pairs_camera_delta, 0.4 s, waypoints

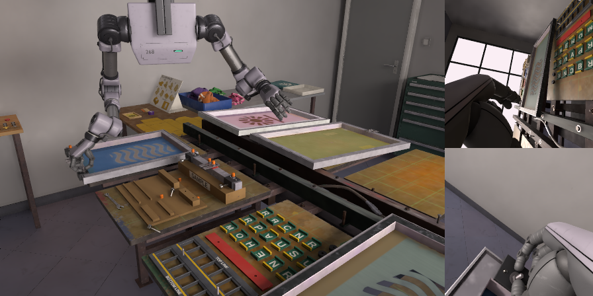R -596 98 1487, 1 93 36, -83 21 -52, 3, tips 15 33 108, 22 60 110, 5 43 74, -11 40 66, -27 38 59. L 237 -128 1383, 62 79 1, 13 -11 99, 96, tips 15 12 123, 26 -105 124, 5 -106 125, -16 -106 122, -40 -102 103. Base. Camera 668, 0 -93 -36

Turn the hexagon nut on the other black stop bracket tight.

R: position x=-2 y=+0 z=+0 rotation rx=+0.0 ry=+0.5 rz=+0.2 grip=-3 thumb thumb_x=+0 thumb_y=+1 thumb_z=+0 index index_x=+0 index_y=-7 index_z=+0 middle middle_x=+0 middle_y=+0 middle_z=+0 ring ring_x=+0 ring_y=+0 ring_z=+0 little little_x=+0 little_y=+0 little_z=+0 | base forward=+0 left=+0 turn_left=+0.0
